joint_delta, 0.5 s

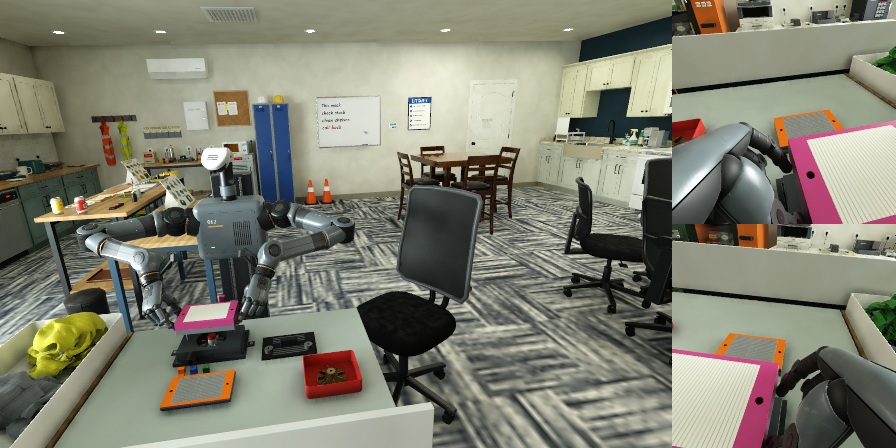R joints 51 81 -59 131 52 -51 98, 556 -128 914, 1 51 -86, 97 -20 -10, 25, tips 14 19 123, 26 77 125, 6 44 72, -13 40 64. L joints 50 69 -57 127 50 -54 94, 561 73 911, -2 -53 -85, -99 -10 9, 27, tips 17 -16 123, 26 -76 125, 6 -44 75, -13 -40 67. Torso joints 560. Base. Camera 1587 236 1491, -95 14 -28, 15 99 -4

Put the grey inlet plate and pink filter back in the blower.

R492491497495493518493499t502500501i500497500m500500500r500500499 L489491496501472509514502t503501500i500498500m500500500r500500500
